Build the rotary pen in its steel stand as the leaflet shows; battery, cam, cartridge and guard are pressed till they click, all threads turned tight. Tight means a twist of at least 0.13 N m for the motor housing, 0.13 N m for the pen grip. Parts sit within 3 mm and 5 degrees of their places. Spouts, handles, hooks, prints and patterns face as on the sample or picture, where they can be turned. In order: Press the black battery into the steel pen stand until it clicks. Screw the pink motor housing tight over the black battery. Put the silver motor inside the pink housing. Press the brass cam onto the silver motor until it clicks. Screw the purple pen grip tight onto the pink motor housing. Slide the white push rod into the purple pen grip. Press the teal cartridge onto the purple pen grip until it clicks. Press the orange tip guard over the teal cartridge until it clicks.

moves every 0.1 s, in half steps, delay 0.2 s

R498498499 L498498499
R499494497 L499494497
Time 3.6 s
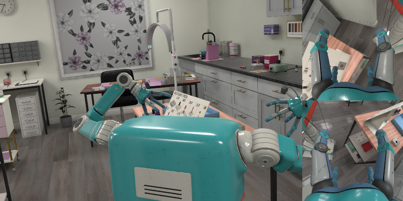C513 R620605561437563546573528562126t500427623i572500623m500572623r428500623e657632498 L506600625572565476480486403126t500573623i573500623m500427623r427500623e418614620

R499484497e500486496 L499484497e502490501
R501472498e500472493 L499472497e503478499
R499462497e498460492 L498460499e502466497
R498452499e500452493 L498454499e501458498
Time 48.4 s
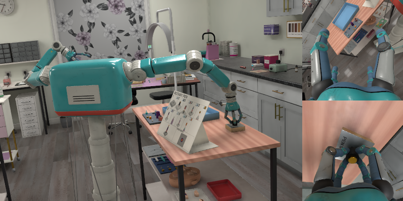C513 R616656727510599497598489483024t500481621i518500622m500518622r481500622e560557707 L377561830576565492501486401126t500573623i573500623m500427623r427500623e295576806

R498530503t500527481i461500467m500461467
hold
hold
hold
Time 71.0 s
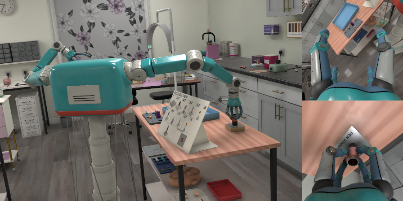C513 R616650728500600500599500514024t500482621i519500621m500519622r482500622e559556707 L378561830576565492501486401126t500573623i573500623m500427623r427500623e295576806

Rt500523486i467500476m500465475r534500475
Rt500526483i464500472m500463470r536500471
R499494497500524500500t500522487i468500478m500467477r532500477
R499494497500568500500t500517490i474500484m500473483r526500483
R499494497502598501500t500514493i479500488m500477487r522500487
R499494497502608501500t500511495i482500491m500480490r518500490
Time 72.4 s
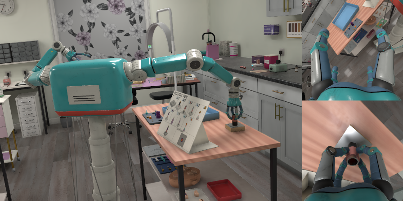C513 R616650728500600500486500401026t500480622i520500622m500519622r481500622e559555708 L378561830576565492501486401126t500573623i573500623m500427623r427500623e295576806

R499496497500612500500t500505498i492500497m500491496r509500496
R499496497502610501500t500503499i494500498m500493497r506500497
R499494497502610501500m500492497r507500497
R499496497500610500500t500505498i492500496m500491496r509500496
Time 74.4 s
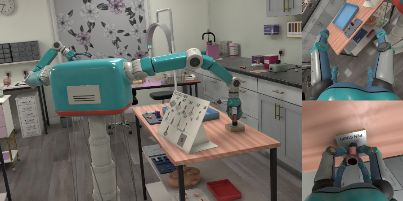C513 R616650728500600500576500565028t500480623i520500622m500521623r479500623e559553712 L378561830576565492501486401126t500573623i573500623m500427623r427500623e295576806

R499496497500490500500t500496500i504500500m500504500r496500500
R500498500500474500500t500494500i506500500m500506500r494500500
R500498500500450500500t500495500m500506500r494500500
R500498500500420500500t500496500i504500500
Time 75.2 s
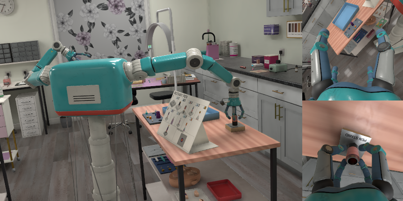C513 R616649727500600500511500599044t500471623i528500623m500529623r471500623e559554710 L378561830576565492501486401126t500573623i573500623m500427623r427500623e295576806

R501498498498392499500
R499498497498392499500e501500503
R498498499500392500500
R499498502500392500500
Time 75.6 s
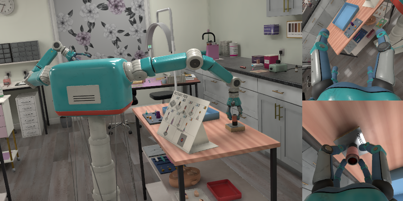C513 R616649727500600499445500584045t500471623i529500623m500529623r471500623e559554710 L378561830576565492501486401126t500573623i573500623m500427623r427500623e295576806

R501498498498392499500
R501496498501392498500
R498496499500392500500
R500498500498392499500
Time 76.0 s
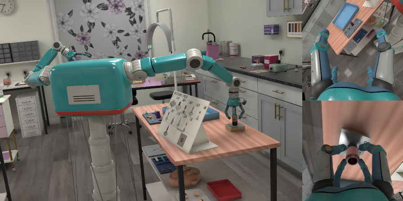C513 R616649727500600499402500519045t500471623i529500623m500529623r471500623e559555710 L378561830576565492501486401126t500573623i573500623m500427623r427500623e295576806

R500498500498394499500
R501498498500394500500
R499498497500392500500
R498498499500392500500
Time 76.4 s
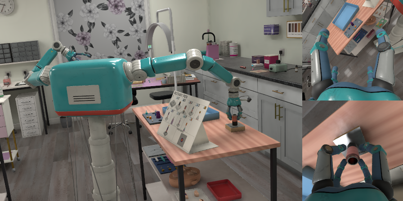C513 R617649727500600499423500436045t500471623i529500623m500529623r471500623e559555708 L378561830576565492501486401126t500573623i573500623m500427623r427500623e295576806

R500498500498392499500
R500498500500392500500
R498498499500392500500
R499496497500392500500e500496504
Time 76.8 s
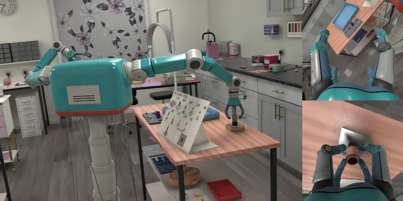C513 R616649727500600499482499402045t500471623i529500623m500529623r471500623e559555708 L378561830576565492501486401126t500573623i573500623m500427623r427500623e295576806

R501496498499392497500
R501498503501392498500
R499498497498394499500
R499498497498392499500
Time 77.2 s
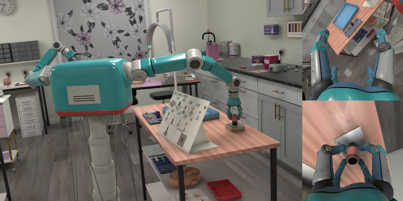C513 R616649728501600500565500424045t500471623i529500623m500529623r471500623e559555707 L378561830576565492501486401126t500573623i573500623m500427623r427500623e295576806

R500498500500392500500t500507500i493500500m500492500r508500500
R500498500500392500500t500504500i498500500m500498500r502500500
R500498500498414499500t500504499i493500498m500493498r507500498
R498498499498454499500t500504500i496500500m500495500r505500500
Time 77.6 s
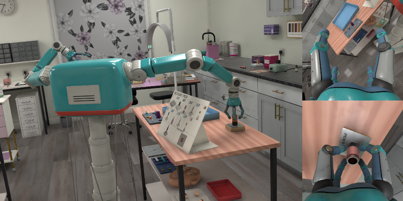C513 R616649728500600500600500493037t500475623i526500623m500525623r475500623e559556707 L378561830576565492501486401126t500573623i573500623m500427623r427500623e295576806

Ri497500501r504500501
Rt500503501i498500501m500497501r503500501
Rt500503500i496500500m500501500r504500500
Rt500501500i499500500m500498499r502500499
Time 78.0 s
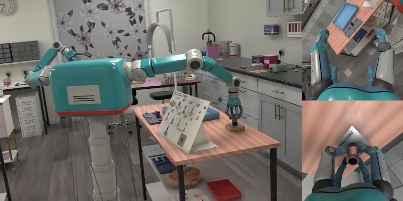C513 R616649727501600500599499513029t500479623i522500623m500522623r479500623e559555706 L378561830576565492501486401126t500573623i573500623m500427623r427500623e295576806

R500500500t500503498i494500498m500492497r507500497
Rt500505498i492500497m500489496r509500496
Ri492500496r509500496
Rt500505498i493500497m500492497
hold
R500500500
hold
R500500500
Rt500506498i492500497m500490496r510500496
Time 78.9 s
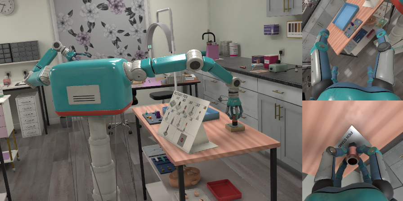C513 R616650727501600500599499513026t500480622i520500622m500520623r480500622e559556707 L378561830576565492501486401126t500573623i573500623m500427623r427500623e295576806

Rt500505498i493500497m500491497r509500497
R500500500500506500500t500506497i491500496m500490496r510500496
R500500500502544501500m500489495r511500495
R500500500502588501500m500490496r510500496
R500500500502608501500i492500497
R498500499502612501500t500505498m500491496
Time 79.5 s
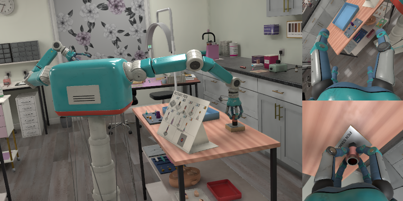C513 R616650727501600500600499500026t500481622i520500622m500520623r480500623e559556707 L378561830576565492501486401126t500573623i573500623m500427623r427500623e295576806

R500500500502612501500i493500497r509500496
R500500500502612501500
R498500499500614500500m500491497
R498500499500614500500r509500497
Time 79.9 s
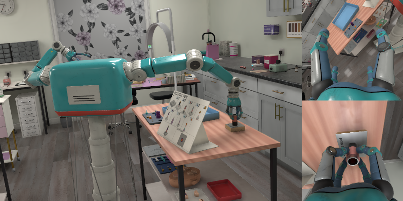C513 R616650728500600500561500421026t500481622i520500622m500520622r480500622e559556707 L378561830576565492501486401126t500573623i573500623m500427623r427500623e295576806

R500500500502614501500e502498513
R501500498502612501500
R500500500502612501500
R499500497502614501500
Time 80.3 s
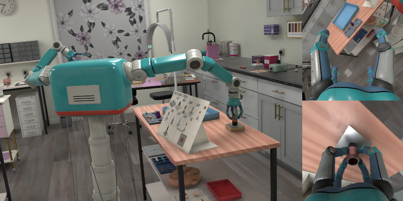C513 R616650728500600500493500400026t500481622i520500622m500520623r481500622e559555708 L378561830576565492501486401126t500573623i573500623m500427623r427500623e295576806

R499500497502614501500
R498500499500612500500
R498500499499612502500
R499500497501614503500
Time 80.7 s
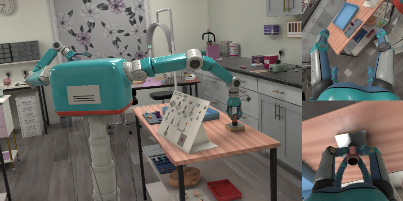C513 R616650728500600500422500438026t500480622i520500622m500520623r481500623e559555709 L378561830576565492501486401126t500573623i573500623m500427623r427500623e295576806

R499500497502612501500
R499500497500612500500
R499500497500614500500
R499500497500614500500
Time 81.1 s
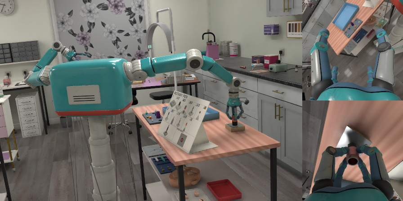C513 R616650728500600500403500525026t500480622i520500622m500520623r481500623e559555710 L378561830576565492501486401126t500573623i573500623m500427623r427500623e295576806

R499500497502612501500
R499500497502612501500
R498500499501614503500e499498511
R498500499501612503500
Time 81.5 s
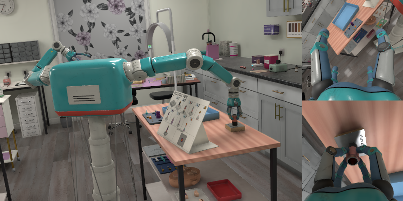C513 R616650728500600500445500583026t500480622i520500622m500520623r480500623e559554710 L378561830576565492501486401126t500573623i573500623m500427623r427500623e295576806

R498500499499612502500
R499500497500606500500
R500498500500486500500
R499498497
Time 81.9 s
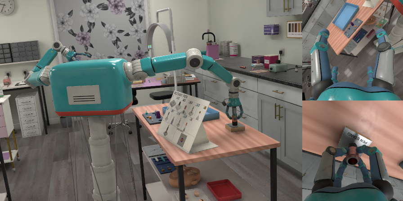C513 R616650728500600500523500597026t500480622i520500622m500520623r480500623e559554711 L378561830576565492501486401126t500573623i573500623m500427623r427500623e295576806

hold
hold
Ri493499497r509499496
R499498497500502500500t500507497i490499496m500488495r512499494
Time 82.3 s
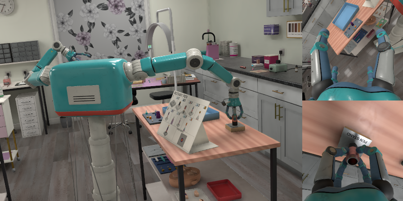C513 R616650728500600500517500598026t500480622i520500622m500520623r480500623e559554711 L378561830576565492501486401126t500573623i573500623m500427623r427500623e295576806

R499500497500512500500t500516491i477499487m500475485r525499485
R499504497500526500500t500526483i465499474m500463472r536499472
R498508499500534500500t500528480i462499469m500461467r539499467
R498510499500534500500i462499469m500460467r539499467
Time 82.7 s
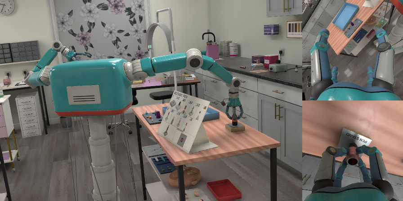C513 R616650728500600500527500596024t500482621i519500621m500519622r481500622e559554711 L378561830576565492501486401126t500573623i573500623m500427623r427500623e295576806

R498508499502524501500i463499470r539499467
R498508499i463499470r540499467
Ri463499470r540499467
hold
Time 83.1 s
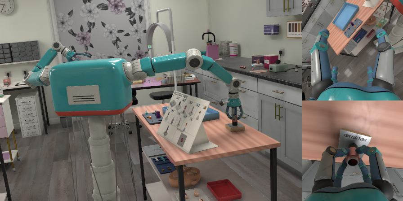C513 R616650728500600501541499591024t500482621i519500621m500519622r481500622e560555712 L378561830576565492501486401126t500573623i573500623m500427623r427500623e295576806

R501500498500500500500t500523486i468499478m500466476r534499476
R501498498500502500500t500509496i486500494m500485493r515500493
R498498499499506502500t500499500i500500501m500501500r499500500
Rt500498500i501500500m500502500r498500500
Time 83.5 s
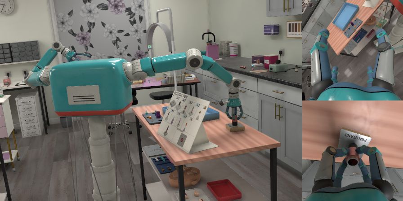C513 R617650728500600501539499592024t500482621i519500621m500519622r481500622e559554711 L378561830576565492501486401126t500573623i573500623m500427623r427500623e295576806

Rt500497500i503500500m500502500r498500500
Rt500497500i504500500m500503500r498500500
R501498498t500494500i507500500m500506500r494500500
R501498498500502500500t500495501i506500501m500506500r493500500
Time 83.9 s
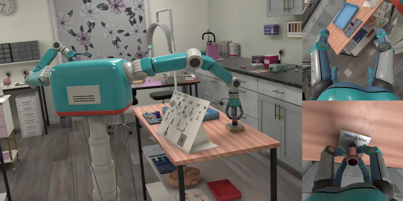C513 R616650728500600500541500591031t500478622i522500622m500523622r477500622e559554712 L378561830576565492501486401126t500573623i573500623m500427623r427500623e295576806

Rt500496501r495500500
R500496500m500502501r498500501
R500490500t500498501i502500501
R500484500
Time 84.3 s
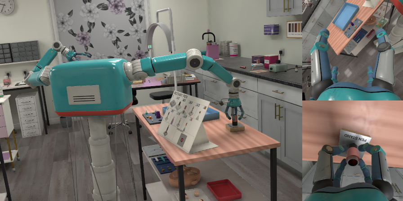C513 R616650728500600500542500591042t500473622i527500623m500528623r471500623e559555712 L378561830576565492501486401126t500573623i573500623m500427623r427500623e295576806

R498470499
R498456499
R493444505500494500500
R486440513500484500500
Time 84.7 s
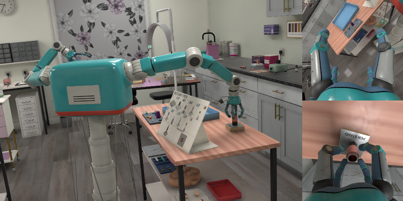C513 R616644728500600500542500591044t500471623i529500623m500528623r472500623e559551709 L378561830576565492501486401126t500573623i573500623m500427623r427500623e295576806

R472452525500474500500
R459468539500466500500
R453484547500462500500
R450494547500460500500
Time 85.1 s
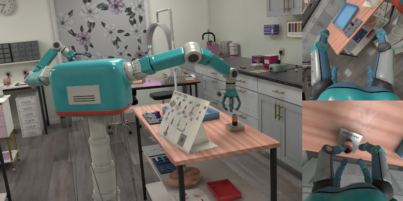C513 R611635733500600500526500597044t500471623i529500623m500528623r472500623e556544703 L378561830576565492501486401126t500573623i573500623m500427623r427500623e295576806

R449498549502460501500
R449498549502460501500
R450498547500462500500
R449498549500462500500
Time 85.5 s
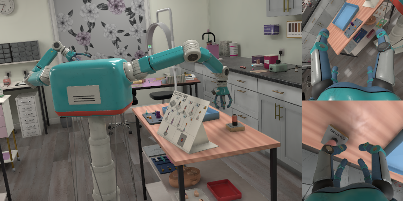C513 R602634742500600500500500600044t500471623i529500623m500528623r472500623e556542701 L378561830576565492501486401126t500573623i573500623m500427623r427500623e295576806

R449498549500460500500
R449500549500460500500
R449498549500462500500
R450498547500462500500
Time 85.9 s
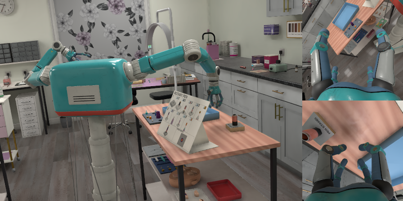C513 R589634754500600500467500595044t500471623i529500623m500528623r472500623e556542703 L378561830576565492501486401126t500573623i573500623m500427623r427500623e295576806

R450498547500460500500
R450500547500462500500t500504500i496500500m500496500r504500500
R448498546502462501500t500505500i495500500m500494500r506500500
R448498546500460500500t500505500i494500500
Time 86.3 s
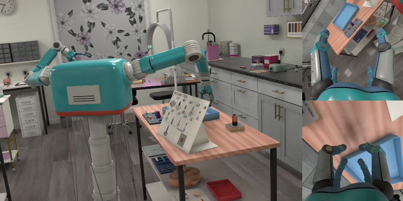C513 R579635765500600500442500581042t500472623i528500623m500528623r472500623e557543707 L378561830576565492501486401126t500573623i573500623m500427623r427500623e295576806

R448498546500460500500t500503499i495500498m500495498r505500498
R448498546500462500500t500513495i482500492m500482492r518500492
R446498545500462500500t500504499i494500498m500494498r506500498e502502540
R446498545500462500500t500510496i486500494m500486494r514500494
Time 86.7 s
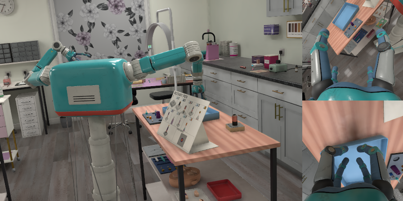C513 R568635775500600500421500561026t500480622i519500621m500519621r481500621e558545713 L378561830576565492501486401126t500573623i573500623m500427623r427500623e295576806

R448498546500460500500t500495503i508500504m500508504r492500504
R447500544500460500500
R446498545500460500500
R446498545500462500500
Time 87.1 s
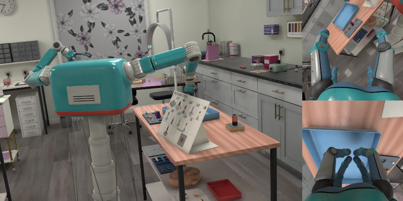C513 R556635785500600500406500535022t500481622i517500621m500517621r483500621e558546722 L378561830576565492501486401126t500573623i573500623m500427623r427500623e295576806

R446498543502462501500t500499500
R446498543502462501500
R446498543500460500500
R446498543500460500500
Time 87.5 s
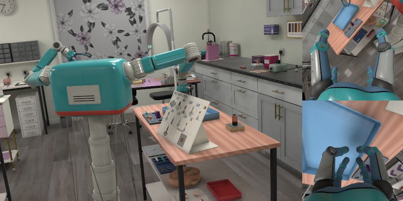C513 R545635795500600500400500507029t500479623i521500623m500521623r479500623e557548732 L378561830576565492501486401126t500573623i573500623m500427623r427500623e295576806

R445498544500460500500
R446498543500462500500e484502553
R446498543500462500500
R444498542500460500500
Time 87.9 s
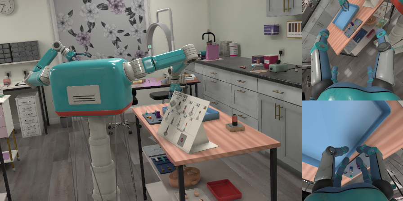C513 R535635804500600499402500481029t500479623i521500623m500521623r479500623e556550740 L378561830576565492501486401126t500573623i573500623m500427623r427500623e295576806

R444498542500460500500
R444496542502462501500
R444498542503462499500
R445498540501460498500
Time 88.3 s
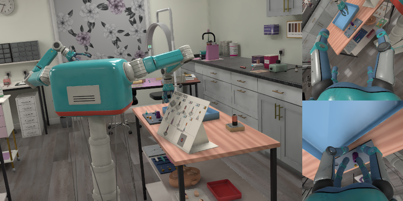C513 R521635814499600499413499450029t500479623i521500623m500521623r479500623e550552755 L378561830576565492501486401126t500573623i573500623m500427623r427500623e295576806

R446498543500462500500
R446498543500462500500
R445502540500460500500
R446508538500460500500
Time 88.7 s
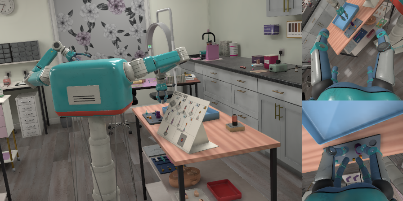C513 R510636824500600499431499428029t500479623i521500623m500521623r479500623e543554766 L378561830576565492501486401126t500573623i573500623m500427623r427500623e295576806

R455524534502462501500
R467542525503462499500
R481550512501462498500
R494546503500462500500
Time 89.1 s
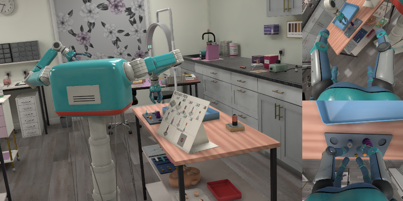C513 R501640831500600499452499412029t500479623i521500623m500521623r479500623e537558773 L378561830576565492501486401126t500573623i573500623m500427623r427500623e295576806

R500534500502470501500
R501520498502480501500
R499508497500488500500
hold
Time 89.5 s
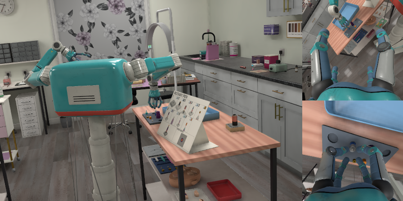C513 R499649832500600500475500403029t500479623i521500623m500521623r479500623e534564776 L378561830576565492501486401126t500573623i573500623m500427623r427500623e295576806

hold
R501496498
hold
hold
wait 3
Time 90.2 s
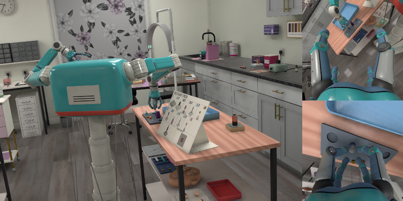C513 R499650832500600499478499402029t500479623i521500623m500521623r479500623e534565776 L378561830576565492501486401126t500573623i573500623m500427623r427500623e295576806

R501496498
hold
R499496497
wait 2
R501502498e495494504
R500510500e496502502
R500520500e496514502
R499528497t500504500i496500500m500496500r504500500e496522502
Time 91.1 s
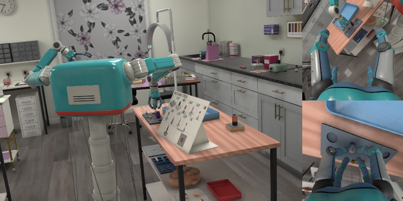C513 R499650832500600499478499402029t500479623i521500623m500521623r479500623e533564776 L378561830576565492501486401126t500573623i573500623m500427623r427500623e295576806

R500520500t500505500i495500500m500495500r505500500e493510505
R498514499t500505500m500495500r505500500e493508505
Rt500505500i495500500m500495500r505500500e496504502
Rt500505500i495500500m500495500r505500500
